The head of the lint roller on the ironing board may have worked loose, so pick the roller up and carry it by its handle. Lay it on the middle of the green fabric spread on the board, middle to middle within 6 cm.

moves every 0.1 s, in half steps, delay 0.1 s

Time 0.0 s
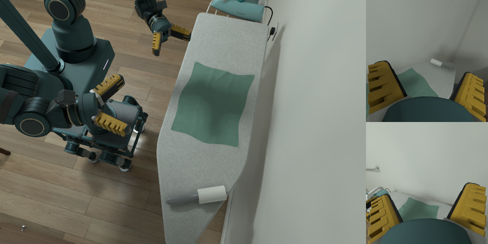C568 R464624311598507521521500402087e346577318 L488665387553507415415496447087e435587457

hold
R505512490500500503500
R513532475497502506500
R521558457495502510500
R525576447496502514500
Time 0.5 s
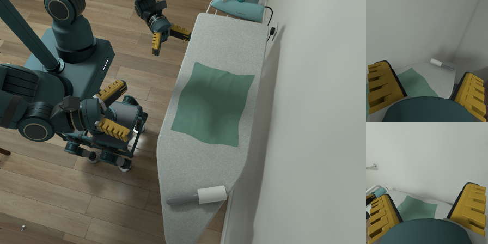C568 R466628308597510520520499402087e349577317 L488665387553507415415496447087e435587457

R524586443496502517500
R521592443495504518500
R521594446492504518500
R520598447492504521500
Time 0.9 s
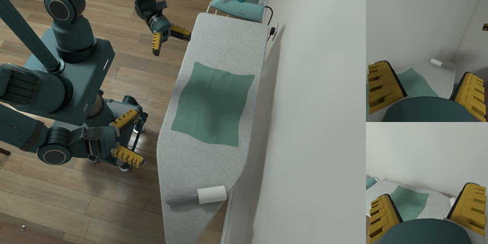C568 R471646296596522518519499402087e365577311 L488665387553507415415496447087e435587457

R520596447492504521500
R518594449492504521500
R518596451493504522500
R518598454493504522500
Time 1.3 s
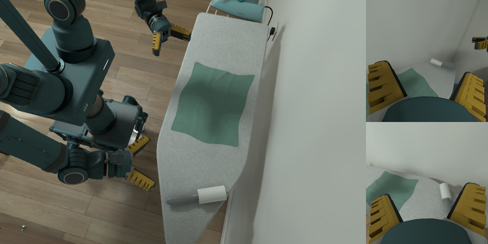C568 R475667285592537514517495402087e381582304 L488665387553507415415496447087e435587457

R519598456492504521500
R521600454492504521500
R523600457493504519500
R525598459493504519500
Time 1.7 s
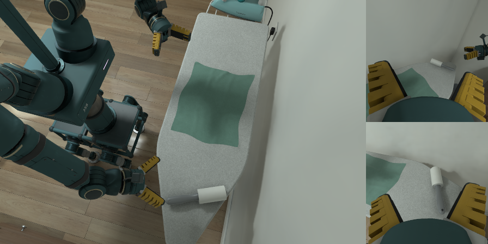C568 R480688276585551510516493402087e397591298 L488665387553507415415496447087e435587457

R527598465493504519500
R531594469493504517500
R534584478495504512500
R533566486
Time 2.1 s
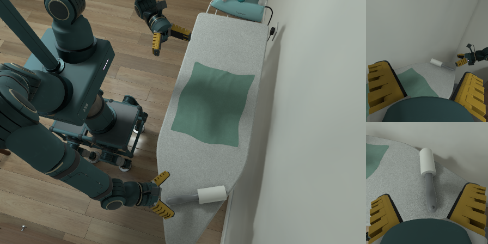C568 R486708269578562505515490402087e412604294 L488665387553507415415496447087e435587457

R523540493498502504500
R510518499
hold
hold
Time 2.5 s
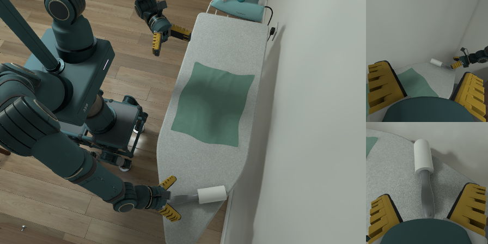C568 R490716268577564504514490402087e418612292 L488665387553507415415496447087e435587457

R503502500500500500465
R517520501
R532540503
R539550505
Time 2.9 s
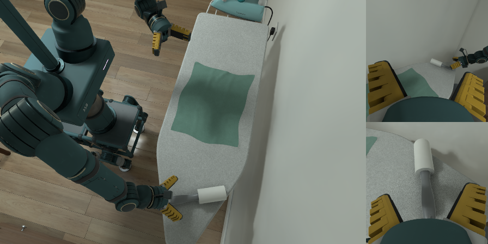C568 R492718268577564504514490402085e420613292 L488665387553507415415496447087e435587457

R538548503500500497500
R530540503
R523530501
R517520501
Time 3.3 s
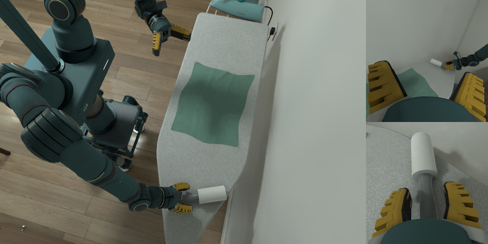C568 R499728269577563505514490402053e426623292 L488665387553507415415496447087e435587457

R511514501
hold
hold
hold
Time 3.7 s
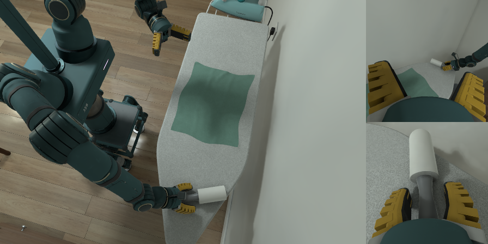C568 R501730269577563504514490402053e428627292 L488665387553507415415496447087e435587457

R500500500500500500460
R500500500500500500460
R500500500500500500460
hold
R500500500500500500460
R500500500500500500478
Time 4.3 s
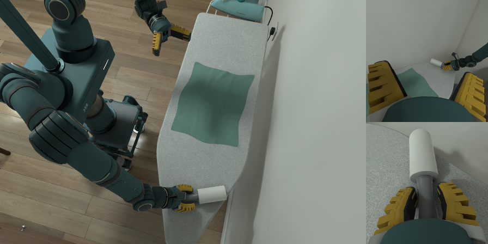C568 R501730269577563504514490402023e428627292 L488665387553507415415496447087e435587457

hold
hold
hold
hold
R501482501
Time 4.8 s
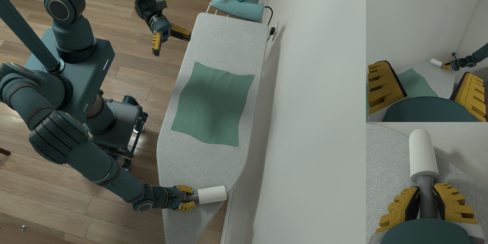C568 R501730269577563504514490402020e428627292 L488665387553507415415496447087e435587457

R503462506
R506446519e490454522
R507442532
R509454537
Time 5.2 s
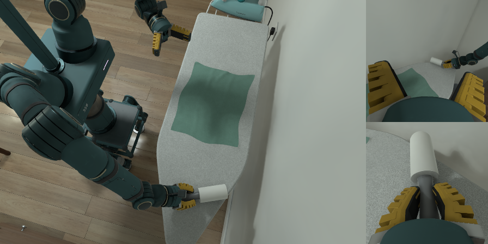C568 R502724270577563504514490402019e427621294 L488665387553507415415496447087e435587457

R508468536500500500500
R504486523
R502494509
hold
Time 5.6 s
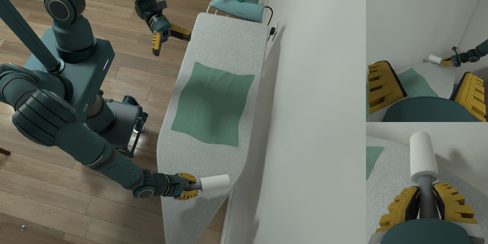C568 R503716277577564504514490402019e426614298 L488665387553507415415496447087e435587457

hold
R507496529500496500500
R514492560500492500500
R521490589499488499500
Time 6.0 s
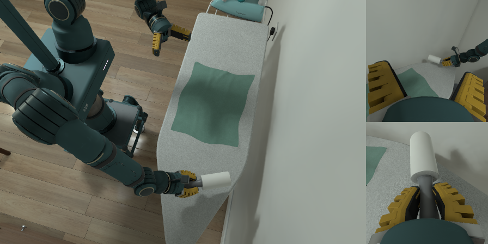C568 R504716281577564506516490402019e426614299 L488665387553507415415496447087e435587457

R523490600499486499500
R526492606500482500500
R524494607501482499500
R524498607501482499500
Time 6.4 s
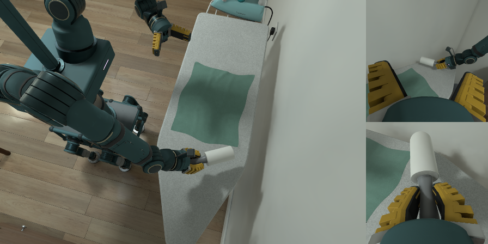C568 R509714302576564514527489404019e430611307 L488665387553507415415496447087e435587457

R526500609500480500500
R526502606500480500500
R526504606501480499500
R524508605501482499500
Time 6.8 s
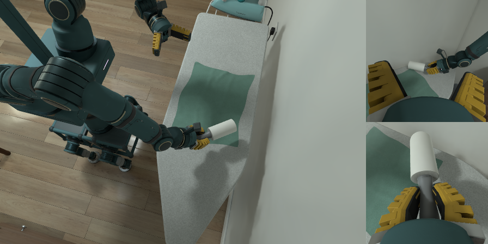C568 R515715328573563526541490410019e436612318 L488665387553507415415496447087e435587457

R524508605500484500500
R526514609500484500500
R524518607500486500500
R523524600501490499500
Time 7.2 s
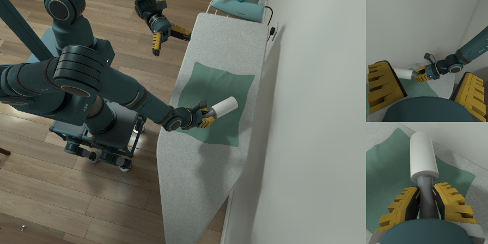C568 R520718350569564534551490415019e441615329 L488665387553507415415496447087e435587457

R521532592
R516540572
R513544553
R506538527
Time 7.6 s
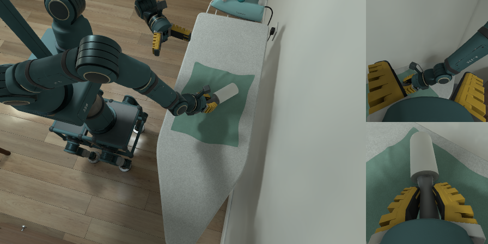C568 R523725365569563536553490416019e446620339 L488665387553507415415496447087e435587457

R501530510
R500516500
hold
R500502500499500501500
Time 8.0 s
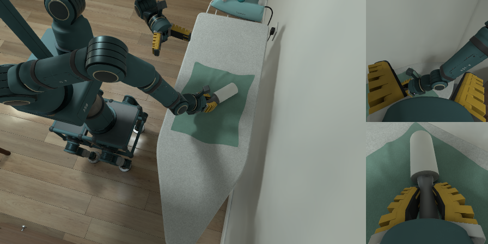C568 R524730367569562536553490416019e449626343 L488665387553507415415496447087e435587457

hold
R500502500499500501529
hold
hold
hold
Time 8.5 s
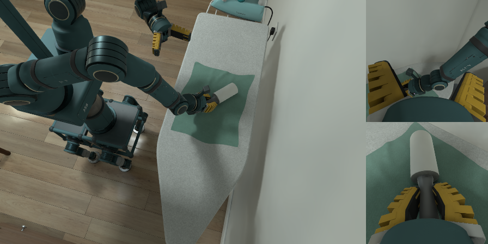C568 R524730367569562536553489416019e449626343 L488665387553507415415496447087e435587457

hold
hold
R497496500500500500508
R486478496
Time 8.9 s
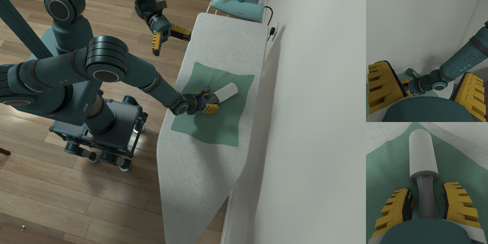C568 R524730367569563536553489416049e449626343 L488665387553507415415496447087e435587457

R471456491500500500524
R453436486
R439430480500500500513
R432432478
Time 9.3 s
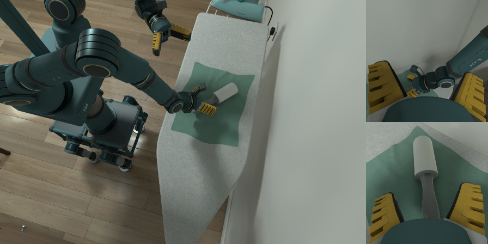C568 R516720365569563536553489416086e442613341 L488665387553507415415496447087e435587457

R429438481
R438454485
R454468488
R475484493
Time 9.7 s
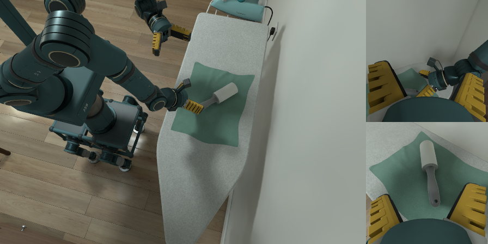C568 R504709361569563535553489416087e434602339 L488665387553507415415496447087e435587457

hold
hold
hold
hold
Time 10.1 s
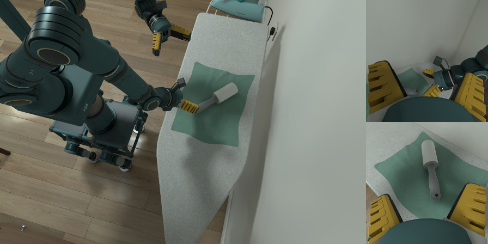C568 R501707361569563536553489416087e431600338 L488665387553507415415496447087e435587457

hold
hold
hold
hold
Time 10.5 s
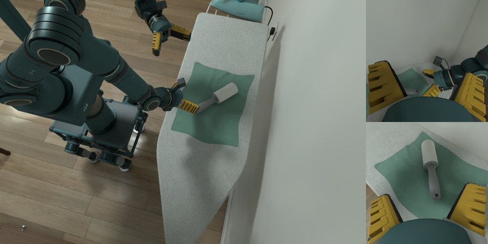C568 R501707361569563536553489416087e431600338 L488665387553507415415496447087e435587457

hold
hold
hold
hold
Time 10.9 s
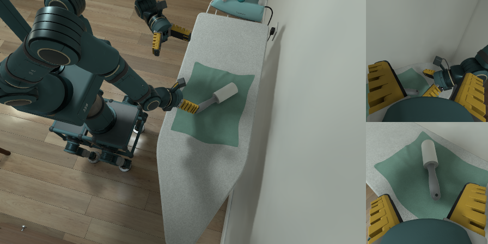C568 R501707361569563536553489416087e431600338 L488665387553507415415496447087e435587457

done
